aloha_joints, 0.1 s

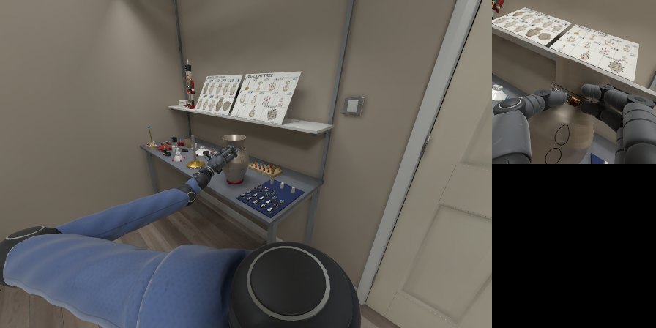R joints 81 -3 102 111 -26 -5 -8, 470 -988 966, -13 -95 27, -90 23 37, 21, tips 0 -23 159, 15 21 160, -15 21 160. Torso joints 433. Base. Head -72 22. Camera 84 -93 1285, 28 -88 -38, -95 -31 0
[1.411, -0.057, 1.778, 1.929, -0.458, -0.088, -0.133, 0.14, 0.000, -0.023, 0.159, 0.015, 0.021, 0.160, -0.015, 0.021, 0.160, 0.433, 0.000, 0.000, 0.000, -1.259, 0.390]

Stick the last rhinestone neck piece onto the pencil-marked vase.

[1.424, -0.050, 1.782, 1.925, -0.464, -0.089, -0.146, 0.14, 0.000, -0.022, 0.159, 0.015, 0.021, 0.160, -0.015, 0.021, 0.160, 0.432, 0.000, 0.000, 0.000, -1.258, 0.390]
